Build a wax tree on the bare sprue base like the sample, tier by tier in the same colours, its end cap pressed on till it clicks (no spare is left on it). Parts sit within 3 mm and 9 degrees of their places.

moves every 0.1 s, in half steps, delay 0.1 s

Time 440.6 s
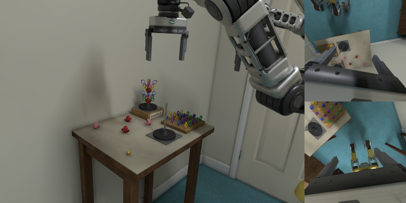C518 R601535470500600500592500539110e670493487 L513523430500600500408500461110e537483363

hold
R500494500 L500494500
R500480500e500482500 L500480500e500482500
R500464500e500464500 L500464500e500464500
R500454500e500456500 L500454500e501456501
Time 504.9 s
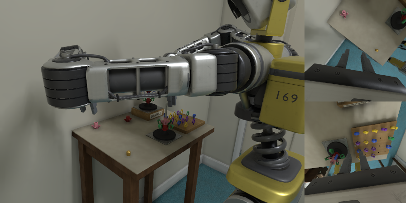C518 R530586496510599493554501584024e590502513 L447573434510594533595500470036e465525348

R526512539505404531500e582510524
R526510533498404533500e596526524
R526510527494406531500e599552521
R525510526490412527500e593572516
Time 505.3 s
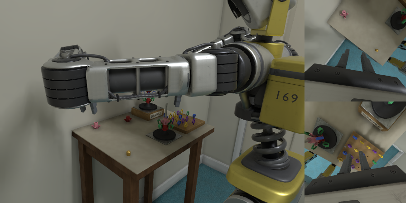C518 R536588505487599497483501599024e608504518 L447573434510594533595500470036e465525348

R525520523488422522500e565566507
R520554517490442515500
R511578509493462510500
R506574503496480504500
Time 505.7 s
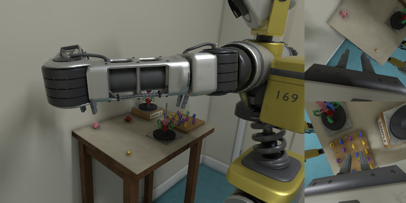C518 R542594509477595479433500574024e622518520 L447573434510594533595500470036e465525348

R501554501
R500528500
hold
hold
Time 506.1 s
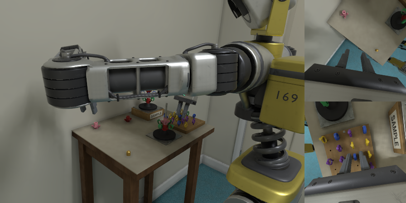C518 R542607510477594475426500568024e620525520 L447573434510594533595500470036e465525348

R500498500500500500483
hold
R500500500
hold
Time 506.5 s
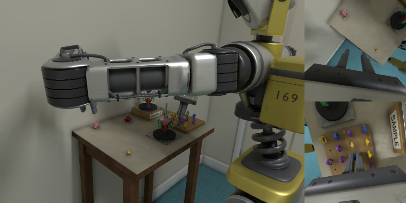C518 R542607510477594475426500568006e620525520 L447573434510594533595500470036e465525348

R500500500
R500480500
R500452500
R487428493504504499500e501460501 Le500502500
R471414481507510493500e479450501
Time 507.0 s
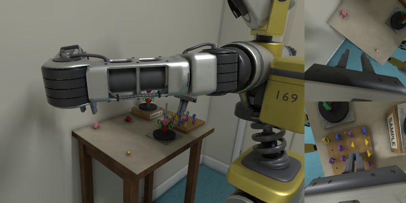C518 R542602510477594475427500568007e622523520 L447573434510594533595500470036e465525348

R443432464513520485500e431448498
R419468448520530478500
R406490438523536472500
R405494434520538469500
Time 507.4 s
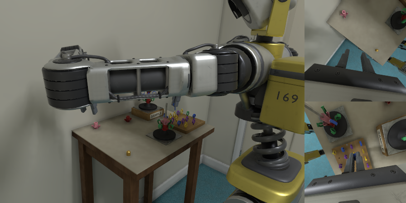C518 R530588503485598487437500578007e607512519 L447574434510594533595500470036e465525348

R415496427520542464500
R425494417520548458500e337494399
R445494411518548455500e359508386
R466498413512546455500e387530387
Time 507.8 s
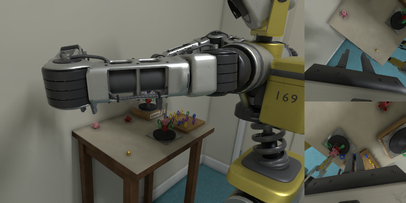C518 R511587487512599504466501594007e570509504 L447573434510594533595500470036e465525348

R480502422508542459500
R502514451506526475500
R523528481503510489500
R521522499
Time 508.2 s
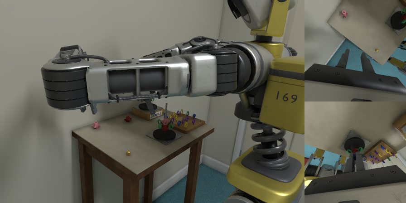C518 R507588471541591503494500600007e552517484 L447573434510594533595500470036e465525348

hold
R500500500
hold
R501500501
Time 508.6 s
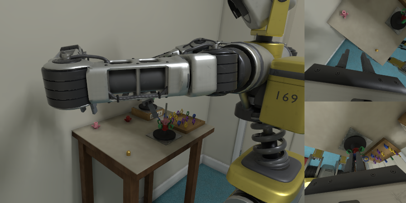C518 R510590471543590502495500600007e553518485 L447573434510594533595500470036e465525348

R503502500
R506504500
R508508500
R508510500
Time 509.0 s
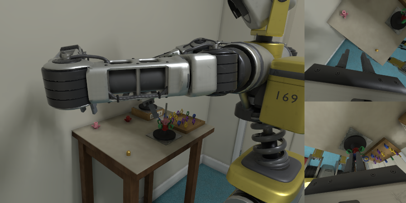C518 R510591471542591502495500600007e553518486 L447573434510594533595500470036e465525348

R508510500
R508508500
R506504500
hold
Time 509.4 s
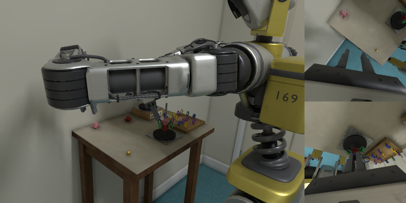C518 R512593471542591502495500600007e554518487 L447573434510594533595500470036e465525348

hold
R500500500500500500517
hold
hold
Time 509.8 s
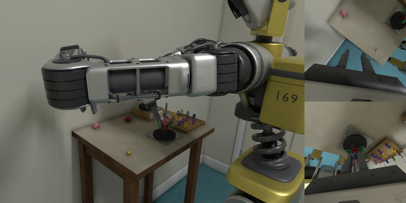C518 R512593471542591502495500600024e554518487 L447573434510594533595500470036e465525348

hold
R497496500
R489474500
R480452505499496504500
R491454539497476523500e533450540
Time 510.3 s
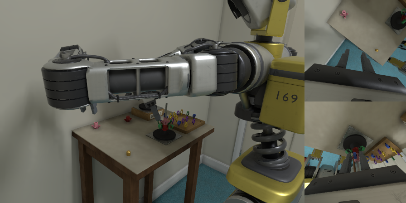C518 R511591471542591502495500600024e554517487 L447573434510594533595500470036e465525348

R510468577492458541500e581438589
R527490597484446555500e624456616
R537510598476438559500
R544524588469438555500
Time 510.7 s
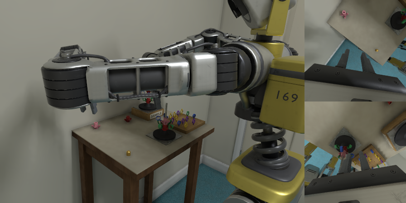C518 R513584485514599504468501595024e570507503 L447573434510594533595500470036e465525348

R543532578465442550500
R536550563471454539500e618586541 Le500498500
R525574540483472522500
R512582519491486508500
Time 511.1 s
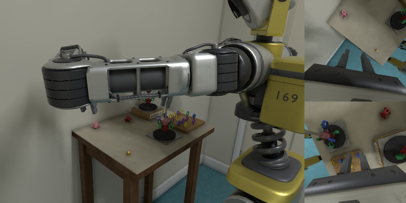C518 R522591502479596480431500573024e602519519 L447573434510594533595500470036e465525348

R503570506497494503500
R500546500
hold
R500504500
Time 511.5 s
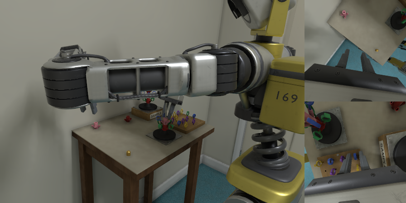C518 R523606504477594475427500568024e604529519 L447573434510594533595500470036e465525348

R500500500
hold
R500498500500500500483
hold
hold
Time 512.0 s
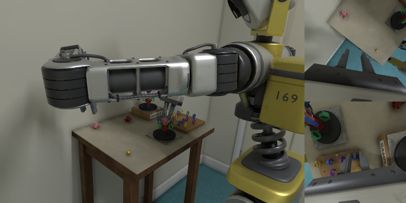C518 R523607504477594475427500568015e604530518 L447573434510594533595500470036e465525348

R500500500
R500486500
R500462500
R503434492503496497500e504458504
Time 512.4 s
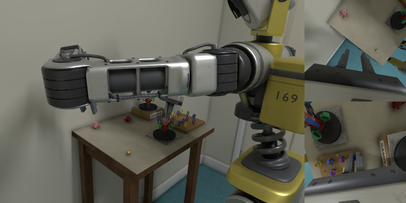C518 R523605504477594475427500568007e604529519 L447573434510594533595500470036e465525348

R510414476509488492500
R523424449520474483500
R535460418536458476500
R541488402547448474500
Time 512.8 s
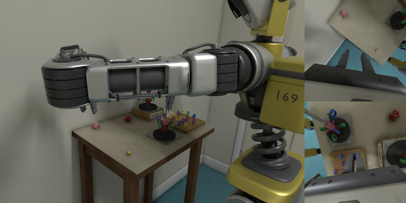C518 R526589498485597481420500560007e603519519 L447573434510594533595500470036e465525348

R537494397551444475500e403446463
R518492398550446482500
R490492398545452489500
R462494403540460495500
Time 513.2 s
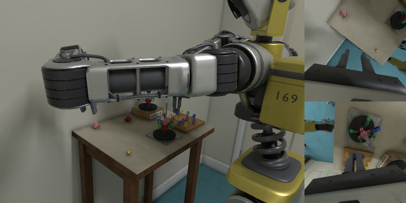C518 R533587476503599516403499523007e582508511 L447573434510594533595500470036e465525348

R439496411534468498500
R444508443523478498500
R469526488510488499500
R488528517
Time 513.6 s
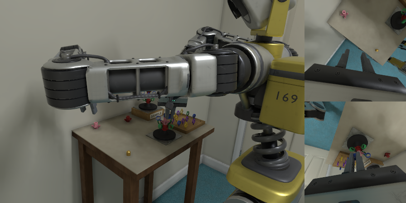C518 R522586458500591542400500498007e558507491 L447573434510594533595500470036e465525348

R498514513
R500504503
hold
hold
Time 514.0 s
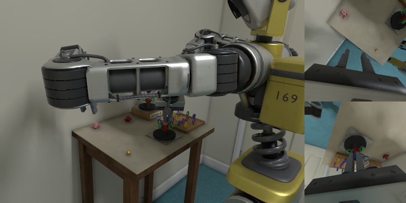C518 R521590460499591542400500496007e558509491 L447573434510594533595500470036e465525348

R500502503
R500506506e500496500
R500508508
R498508510
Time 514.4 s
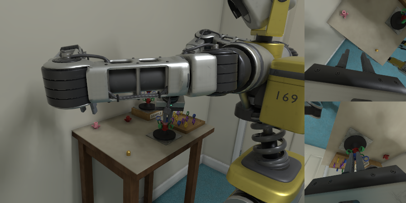C518 R521591461499591542400500496007e558508491 L447573434510594533595500470036e465525348

R500510508
R500508508
hold
hold
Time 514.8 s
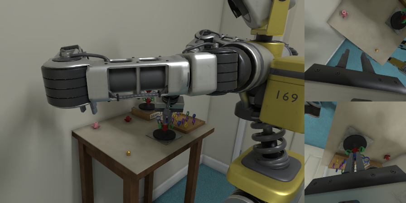C518 R520593463499591542400500496007e558509492 L447573434510594533595500470036e465524348

R500500500500498500500
hold
R500500500
R500500500500500500517
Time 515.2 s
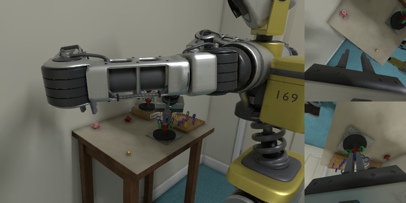C518 R520593463498591542400500495007e559509492 L447573434510594533595500470036e465524348

hold
hold
hold
R500496497
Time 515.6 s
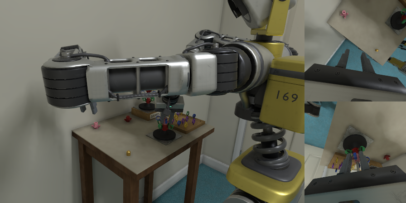C518 R520593463498591542400500495024e559509492 L447573434510594533595500470036e465524348

R502474487
R507452482496504501500
R540460503477524502500
R569482536456546504500e600496598
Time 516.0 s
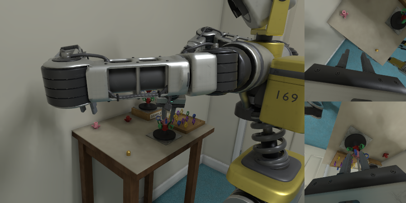C518 R522586461499592539400499499024e559506492 L447573434510594533595500470036e465524348

R570504563443556508500e637510610
R554516576442558515500e661530600
R538522585442560520500e678548580
R523524598443562527500
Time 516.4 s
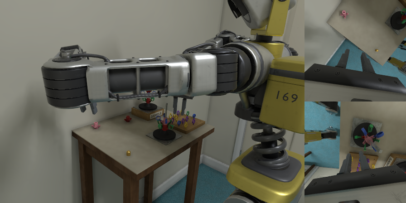C518 R536587475498600498409499541024e588508514 L447573434510594533595500470036e465525348

R511542586457550525500
R506570552477530517500
R501578524491514508500
R500568508497506503500
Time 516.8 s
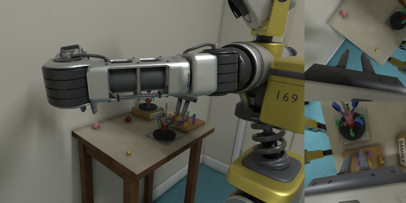C518 R538599490478594475426500567024e616521520 L447573434510594533595500470036e465525348

R501544501
hold
hold
hold
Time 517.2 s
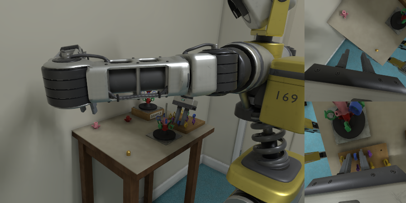C518 R538607491477594475427500568024e616527520 L447573434510594533595500470036e465525348

R500500500
R500500500500500500483
hold
hold
hold
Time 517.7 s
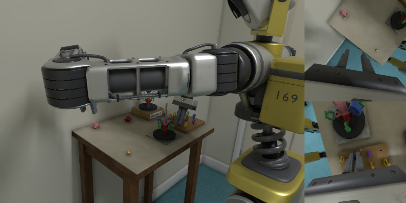C518 R538606491477594475427500568006e616527520 L447573434510594533595500470036e465525348

R500494500e494490500
R500468500
R500440497501494499500
R503420494507476496500
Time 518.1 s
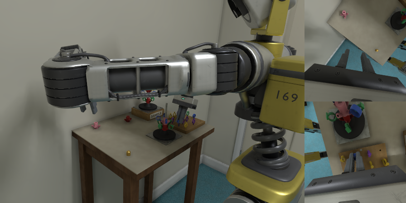C518 R538603491477594475427500568007e616524520 L447573434510594533595500470036e465524348

R504418487513454493500
R506448480520432489500
R506482477527416488500e435472493
R503496480531408492500e435474491
